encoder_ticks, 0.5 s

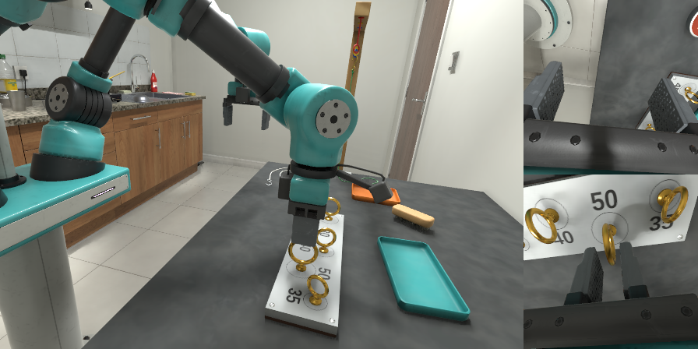R joints -17 57 76 -23 56 30, 738 -69 91, 0 0 -100, 3 -100 0, 22. L joints -9 20 120 -28 47 -60, 519 262 200, 0 0 -100, 100 1 0, 94. Camera 773 -498 331, -24 91 -33, 96 28 6
1851,2696,2913,1783,2680,2393,22,1950,2281,3411,1729,2577,1361,94

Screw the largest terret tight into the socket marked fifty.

1843,2583,3043,1779,2671,2410,63,1950,2281,3411,1729,2577,1361,94
